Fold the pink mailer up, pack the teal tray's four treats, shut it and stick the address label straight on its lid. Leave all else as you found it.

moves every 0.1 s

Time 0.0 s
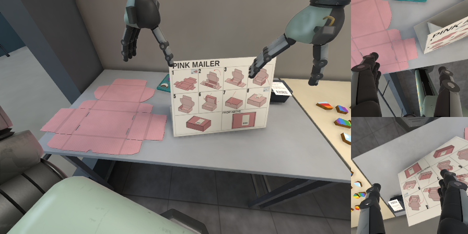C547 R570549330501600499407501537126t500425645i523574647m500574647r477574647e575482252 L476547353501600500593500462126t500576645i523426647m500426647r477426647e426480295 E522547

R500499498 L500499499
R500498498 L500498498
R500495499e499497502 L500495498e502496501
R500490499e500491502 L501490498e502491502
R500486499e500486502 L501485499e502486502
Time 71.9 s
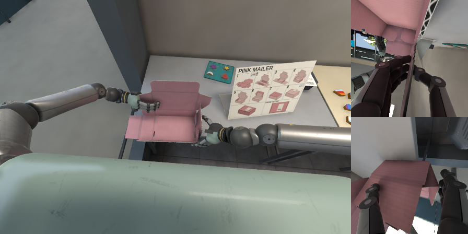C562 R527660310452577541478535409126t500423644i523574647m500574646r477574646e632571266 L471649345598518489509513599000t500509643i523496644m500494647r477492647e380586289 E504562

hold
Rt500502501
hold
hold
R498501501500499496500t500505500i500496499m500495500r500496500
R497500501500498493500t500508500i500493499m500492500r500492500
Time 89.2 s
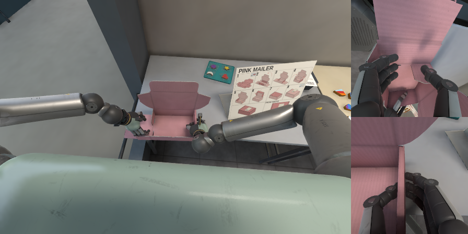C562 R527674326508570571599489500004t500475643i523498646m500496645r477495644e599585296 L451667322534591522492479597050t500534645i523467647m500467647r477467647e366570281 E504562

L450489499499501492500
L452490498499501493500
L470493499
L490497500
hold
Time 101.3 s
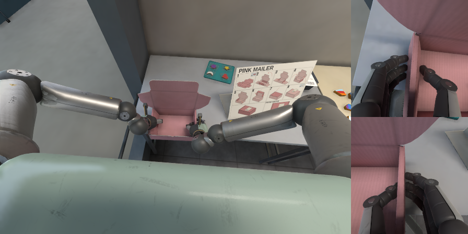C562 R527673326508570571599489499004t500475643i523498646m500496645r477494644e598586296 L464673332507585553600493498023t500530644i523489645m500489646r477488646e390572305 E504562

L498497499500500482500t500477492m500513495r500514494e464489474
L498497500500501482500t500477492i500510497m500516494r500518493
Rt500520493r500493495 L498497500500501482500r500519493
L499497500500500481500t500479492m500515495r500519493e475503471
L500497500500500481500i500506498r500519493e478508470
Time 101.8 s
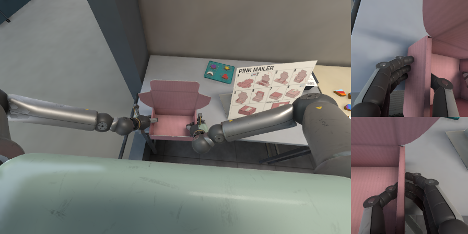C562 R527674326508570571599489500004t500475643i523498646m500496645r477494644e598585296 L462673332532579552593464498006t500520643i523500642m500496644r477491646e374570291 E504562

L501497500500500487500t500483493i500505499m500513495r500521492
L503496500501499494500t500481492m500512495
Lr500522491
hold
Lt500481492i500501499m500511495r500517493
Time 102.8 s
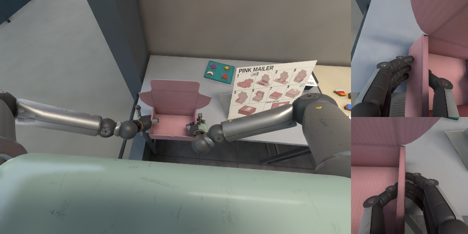C562 R527673326508570571599489499004t500475643i523498646m500496645r477494644e598585297 L462672332522577560597476496007t500521644i523499643m500497646r477494646e376574292 E504562

L503498498508499515500t500496499i500497502m500503499r500510497
L502499498507499515500t500495499i500500501m500505499r500511497
L502500498507499515500r500509498e532505526
L501501498507499514500m500506498e537498531
L501502499506499512500t500494498i500503499
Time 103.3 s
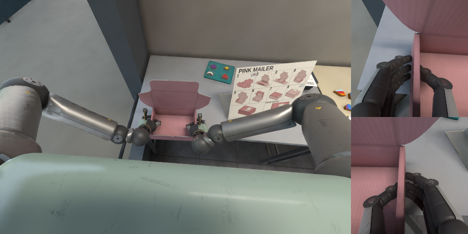C562 R527674326508570571599489499004t500475643i523498646m500496645r477494644e598585296 L462672332503573569600501495006t500521644i523497645m500498646r477498646e390577303 E504562

L501504499504499509500i500504499m500506498
L501506499503500508500
L500506499503500505500i500505498r500504499
Lt500493498i500503499
L500506499
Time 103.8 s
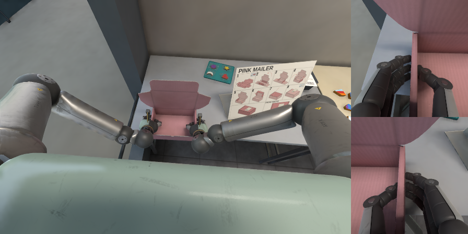C562 R527674326508570571599489499004t500475643i523498646m500496645r477494644e598586297 L462672332496570571599511495005t500521644i523496646m500498646r477500646e396578308 E504562

hold
L500505499t500492497i500504498r500504498
R501499498t500518494i500489494m500491495r500494497 L501500499t500485495i500508497m500509496r500507497
R501493499t500517494 L501494500t500482493i500509496m500511495r500509496
R501489508t500516495m500492496r500495498 L502490509t500481493i500509496e497497498
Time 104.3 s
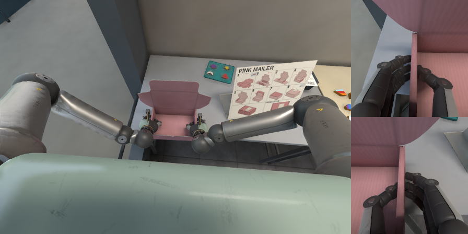C562 R527672326509570571599488499004t500474643i523498646m500496645r477494644e599586295 L462671332495570571599511496004t500521644i523497646m500499646r477501646e396577307 E504562

R501488519i500490495 L503488519t500481492i500510495r500509495e486503489
R501491526t500515495r500495497 L502491526501500501500t500486495i500507497m500509496r500507497e483509484
R501494529 L502494530e488510486
R501496532 L501495533t500485494i500509496m500510495r500508496e494508491
R502497530e498499502 L501496531t500487495i500508496m500509495r500507496e499506497
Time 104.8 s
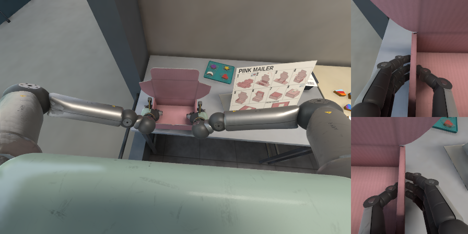C562 R528669342509569572599488499004t500474643i523499646m500496645r477494644e602587293 L463667348494569572599512496004t500520644i523496646m500499647r477500646e389581301 E504562

R502497519e498498503 L501497520t500485494i500509496m500511495r500508496e501503500
R501498507 Lt500488496i500507497m500509496r500507497e502501500
Lt500485494i500508496m500509495r500507496
Lt500483494i500509496m500511495r500508496
L500499500t500481492i500510495m500512494r500509495
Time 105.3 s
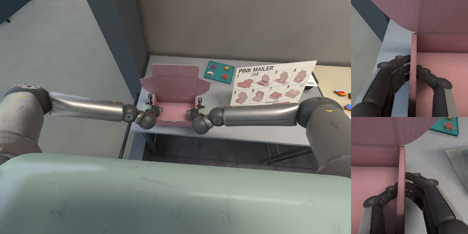C562 R528668345509569572599488499004t500474643i523499646m500496645r477494644e601586294 L463667351494569572599512496004t500521644i523497646m500499647r477501646e389582301 E504562

L500499500
L500499500
Ri500490495
R500499498
hold
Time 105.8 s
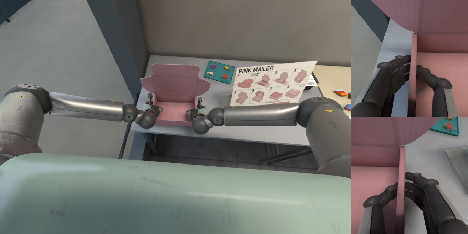C562 R528668345509569572599488499004t500474643i523499646m500496645r477494644e601586293 L463667351494569572599512496004t500520644i523497646m500499647r477501646e389581300 E504562

hold
hold
B502498502
B506491509
L500499500 B513481521
B520471533
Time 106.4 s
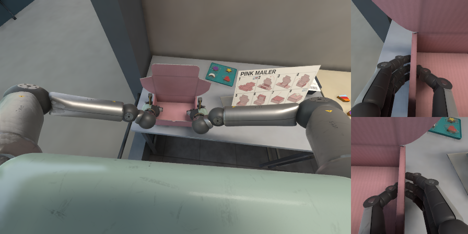C562 R529668345510569572599488499004t500474643i523499646m500496645r477494644e602586292 L464667352495569572599512496004t500520644i523497646m500499647r477501646e390582302 E504562

B527463542
B532456550
B535452555
B538450559
B538449560
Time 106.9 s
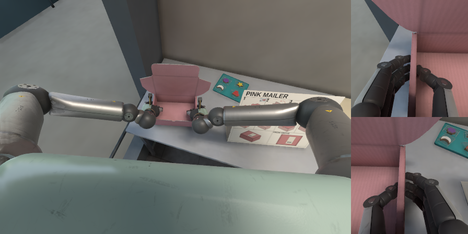C562 R528668345509569572599488499004t500474643i523499646m500496645r477494644e601586294 L463667352494569572599512496004t500520644i523497646m500499647r477501646e389582301 E504562

B537450559
B534454554
B531459548
B526465541
B519474530
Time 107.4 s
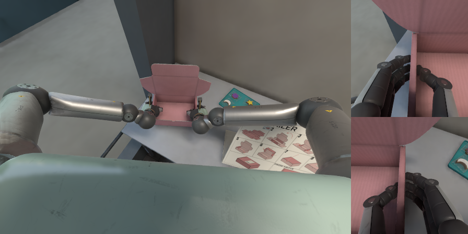C562 R528669344509569572599488499004t500474643i523499646m500496645r477494644e599586291 L462667351494569572599512496004t500520644i523497646m500499647r477501646e388581300 E504562

B512484519
R498498498500499499500 B504494508
Rr500496498
hold
hold
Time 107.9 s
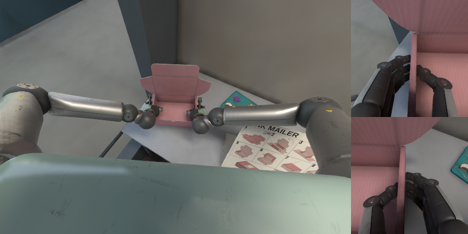C562 R528668345509569572599488499004t500474643i523499646m500496645r477494644e602586294 L463667351495569572599512496004t500520644i523497646m500499647r477501646e390581301 E504562

hold
hold
hold
hold
hold
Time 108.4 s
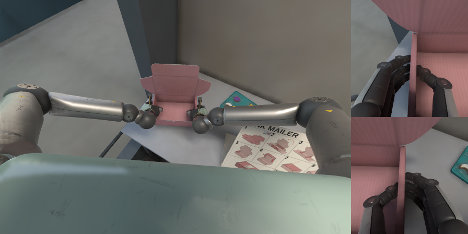C562 R528668345509569572599488499004t500474643i523499646m500496645r477494644e601586293 L463667351494569572599512496004t500520644i523497646m500499647r477501646e389581300 E504562

hold
R513502503500500500500 L513502504500501500500e513505506
R527505506500501500500 L526505509e525508514
R531506507500502500500 L531506511500502500500e530509515
R527507505 L527506509
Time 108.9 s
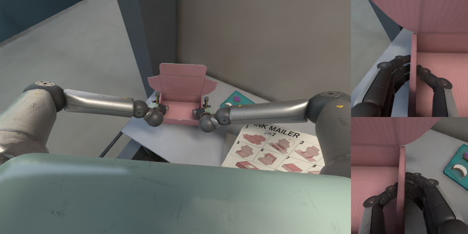C562 R538671348510569572599488497004t500474643i523499646m500496645r477494644e604580294 L473669355496569572599512494004t500520644i523497646m500499647r477501646e397584305 E504562

R516508502 L516507505501501501500
R505507500 L505508501
R500504499500500499500
L499501499
hold
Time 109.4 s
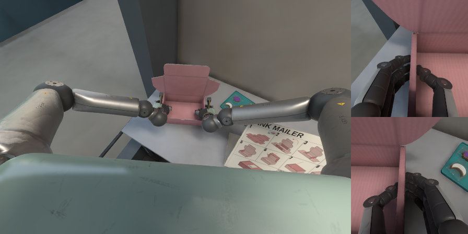C562 R541673349511569572599488497004t500474643i523499646m500496645r477494644e605578295 L476672357496569572599512493004t500520644i523497646m500499647r477501646e403585307 E504562

R501501499
hold
E498500
E481495
E454488
E429482
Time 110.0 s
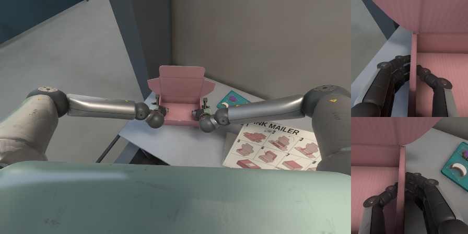C561 R533674351506569572599488504004t500474643i523499646m500496645r477494644e600578302 L467672354491569572599512500004t500520644i523497646m500499647r477501646e397586300 E500561

E421480
E436483
hold
hold
hold
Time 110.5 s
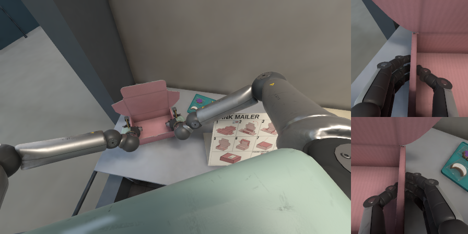C557 R495675355484569570594488533004t500474643i523499646m500496645r477494644e574580328 L431674339471569566595512529004t500520644i523497646m500499647r477501646e381588266 E483556

hold
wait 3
Rt500507498i500495498m500496498r500498499 L501500499501500500500t500490497i500505498m500506497r500504498
R501500499500500500500t500499500i500499500m500499500r500499500 Lt500499500i500501500m500501500r500501500
Ri500501500m500501500r500501500 Lt500501500i500499500m500499500r500499500
Rr500501500
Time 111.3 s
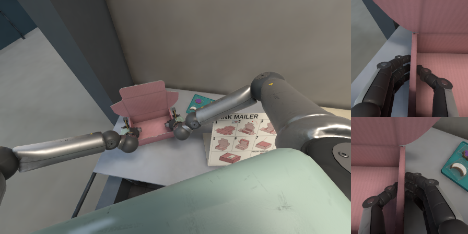C557 R495675355484570570594488533007t500472643i523500647m500497646r477495645e574580328 L431674338471570566595512530007t500522644i523495647m500498647r477499646e380588265 E483556

R500499499501500500500t500500499i500501500m500501500r500502500 Lt500501499i500499499m500499499r500499499
Rt500499500i500501500m500502500r500502500 Lt500501500i500499500
Rt500495500i500506499m500506500r500506500 Lt500505500i500494500m500495500r500495500
Rt500489501i500513500m500514501r500515502 Lt500510500i500488500m500488500r500487500
Rt500484501i500514499m500521501r500517501 Lt500515500i500484500m500482500r500485500
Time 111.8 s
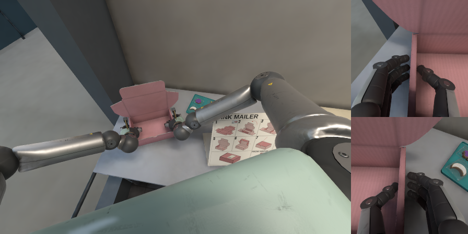C557 R494675354484569570594488533022t500466644i523507646m500506646r477504645e574580328 L431674338471569566595512530020t500528644i523488646m500491647r477492646e380587265 E483556

Rt500485501i500518500m500524501r500520501 Lt500514501i500483501m500483500r500480501
Rt500487501i500520501m500525501r500521501 Lt500513500i500483500m500482500r500481501
Rt500488500i500521501m500520500r500524501 Lt500512500i500484500m500483500r500480501
Rt500488500i500521501m500518500r500522501 Lt500512500i500486500m500484500r500483500
Ri500515500r500517500 Lt500511500i500488500m500486500r500486500
